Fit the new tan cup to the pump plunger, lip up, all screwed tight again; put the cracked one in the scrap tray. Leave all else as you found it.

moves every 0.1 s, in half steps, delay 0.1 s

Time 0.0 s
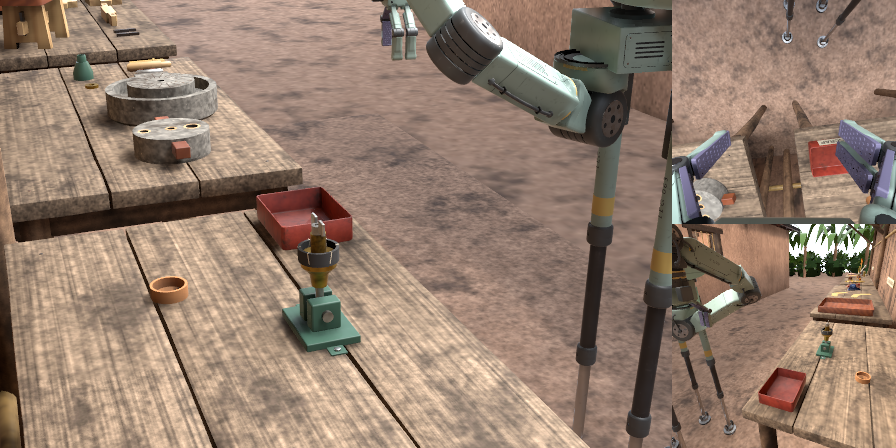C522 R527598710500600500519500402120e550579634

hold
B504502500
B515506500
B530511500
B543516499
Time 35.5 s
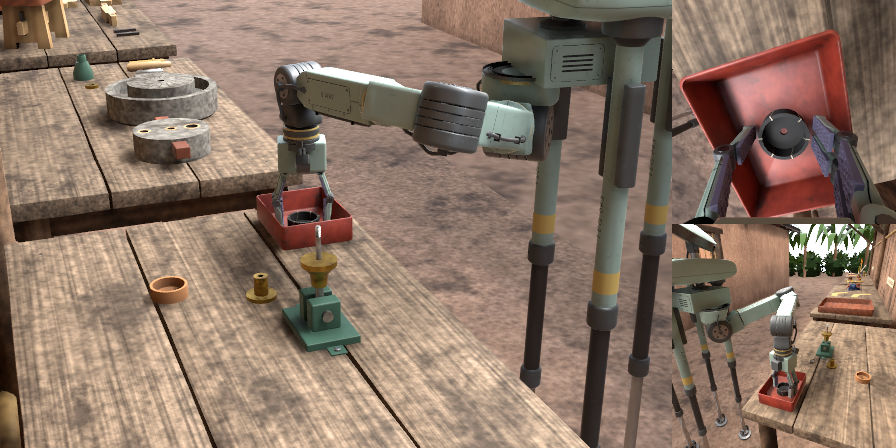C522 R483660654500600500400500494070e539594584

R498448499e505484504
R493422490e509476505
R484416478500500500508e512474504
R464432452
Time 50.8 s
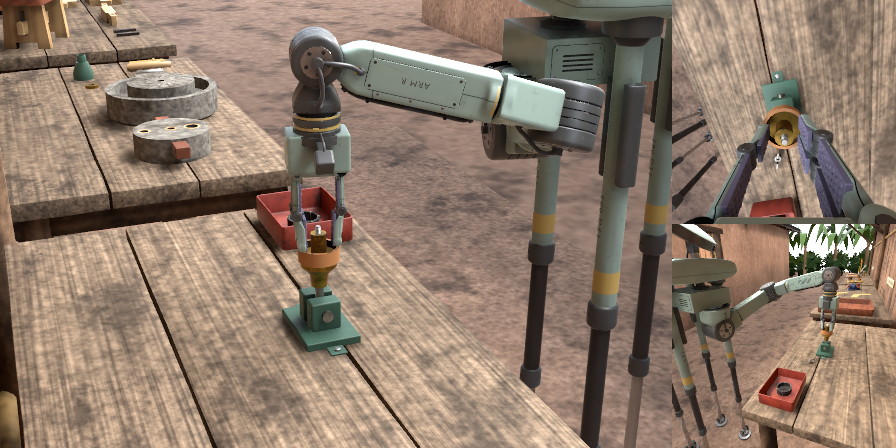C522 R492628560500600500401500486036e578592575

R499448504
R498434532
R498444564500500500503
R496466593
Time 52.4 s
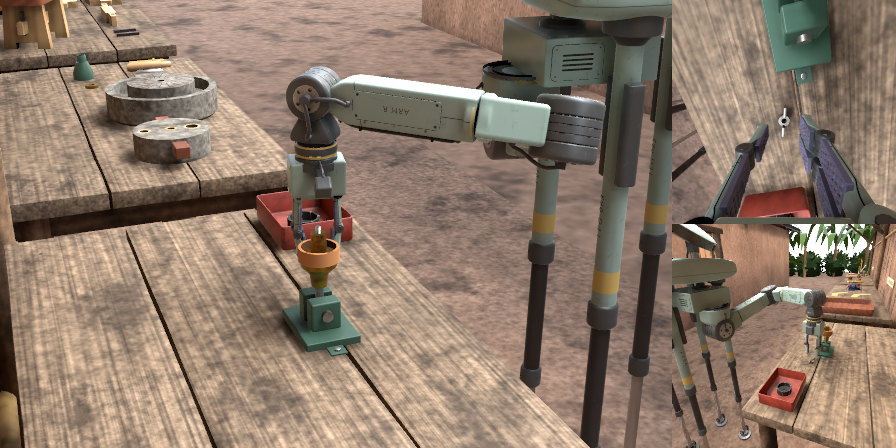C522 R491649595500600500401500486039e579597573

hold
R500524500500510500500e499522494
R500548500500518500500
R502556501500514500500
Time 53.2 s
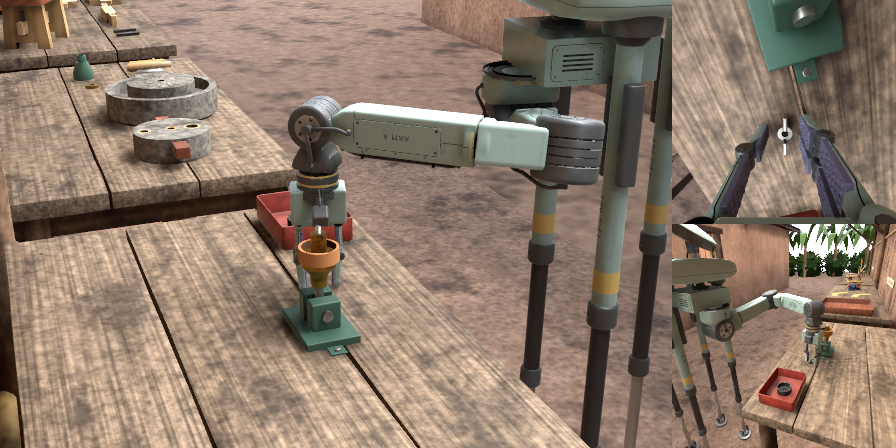C522 R491660595500600500400500494039e579603572

R500500500500500500476
hold
hold
hold
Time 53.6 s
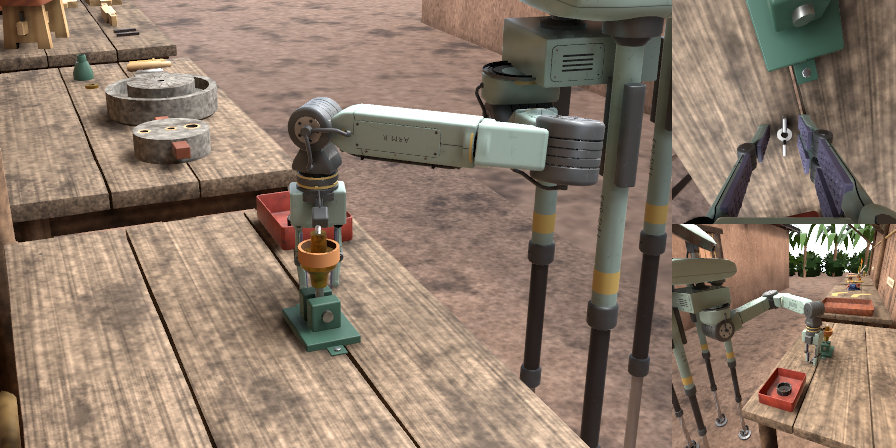C522 R491660595500600500400500494033e579603572

hold
hold
hold
hold
R500478500
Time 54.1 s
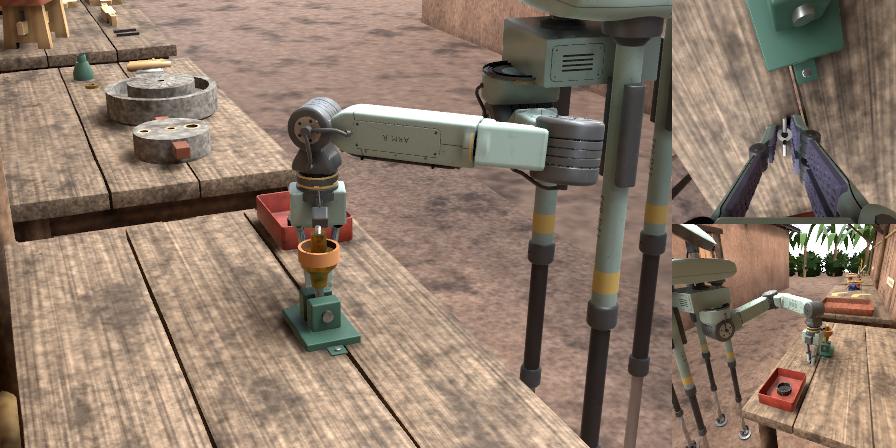C522 R491660595500600500400500494016e579603572

R500452500
R500424500500498500500
R501410498
R501400496500496500500
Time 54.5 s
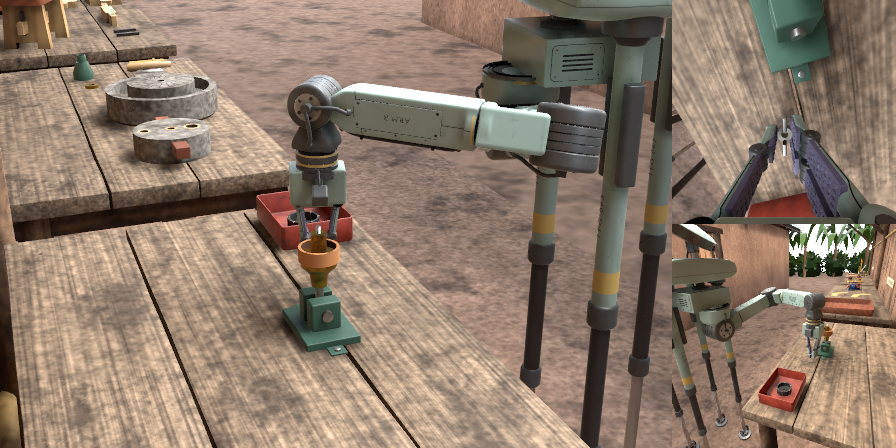C522 R491649595499600500400499493016e579599573

R500398490500496500500
R501396483500496500500
R501400473501496498500e492462514
R501414456501494498500e491472511
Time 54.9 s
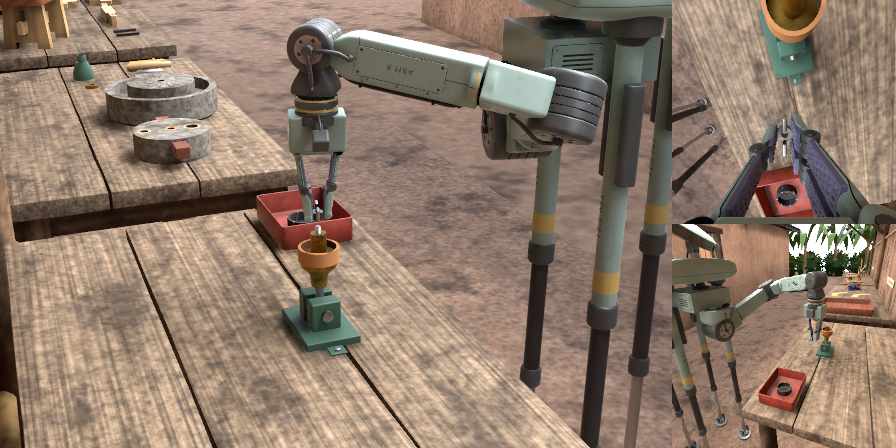C522 R492628592499600499400499491016e579589576

R502428436
R502456416498496499500
R503480404498496499500
R503500401497496500500
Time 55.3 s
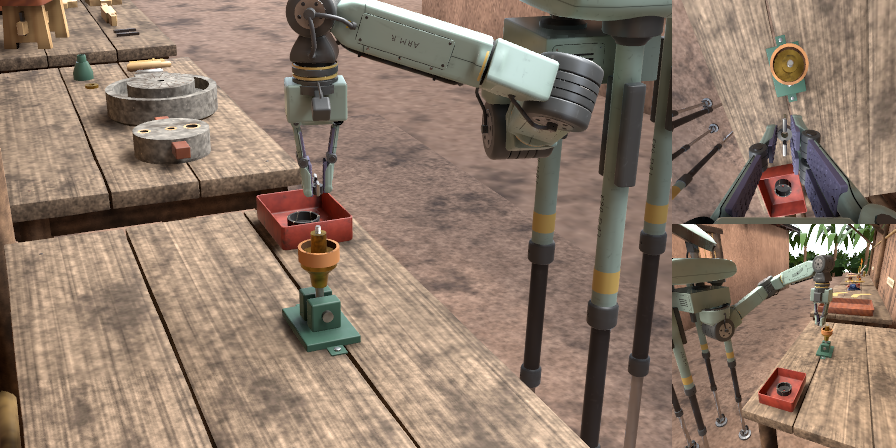C522 R492616578500600500401500488016e577584578

R503508411499496502495
R503514431
R503520454
R500516480
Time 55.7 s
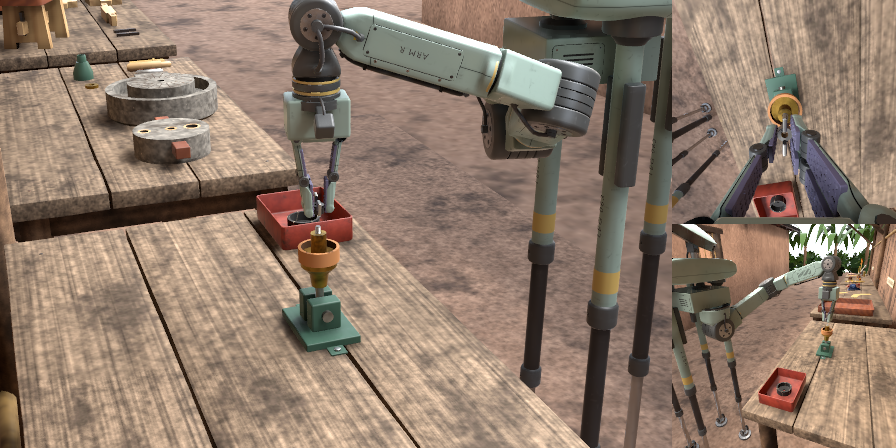C522 R492617562500600500401500485016e576586577

hold
R498500499
hold
R500502500
R500506500
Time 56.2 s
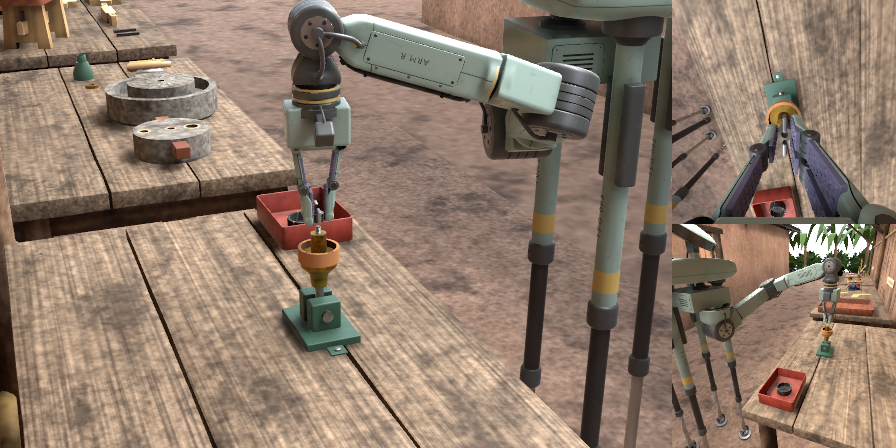C522 R492618560500600500401499485016e576587577

R501512498
R501516498
R500516500
R500510500
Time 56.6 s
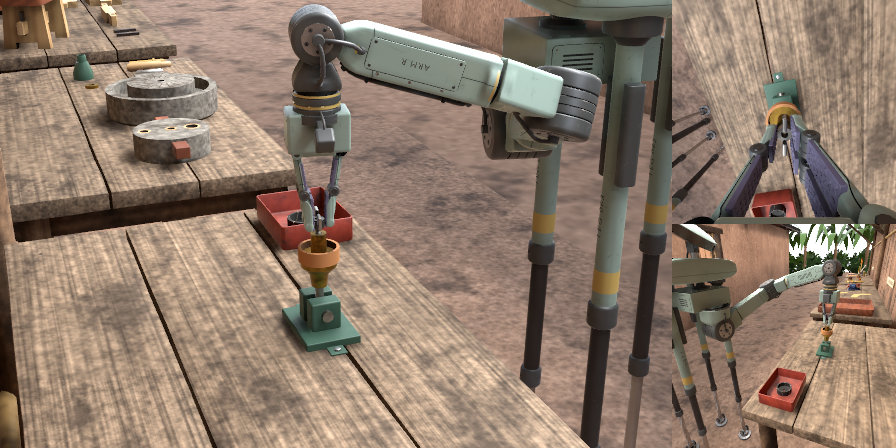C522 R492621560499600500401499486016e577588576

R500504500
hold
hold
R500502500500526500500
R500502500500552500500
